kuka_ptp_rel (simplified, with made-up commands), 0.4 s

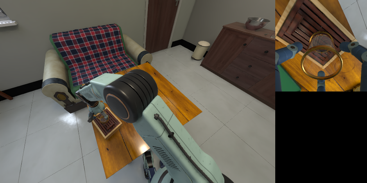R joints -48 41 81 -10 51 3, 363 439 808, 0 0 -100, 63 78 0, 82, tips 0 -49 146, 43 24 146, -42 25 147. Torso joints 187. Base. Camera 53 203 1431, 62 -5 -78, -9 -100 0

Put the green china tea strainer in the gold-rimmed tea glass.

PTP_REL {A1 -0.28, A2 -2.88, A3 0.06, A4 0.35, A5 2.81, A6 -0.33}
GRIP(93.6)
SET_thumb({thumb_x 0.0, thumb_y -2.6, thumb_z 0.0})
SET_index({index_x 2.5, index_y 1.6, index_z 0.0})
SET_middle({middle_x -2.4, middle_y 1.2, middle_z 0.0})
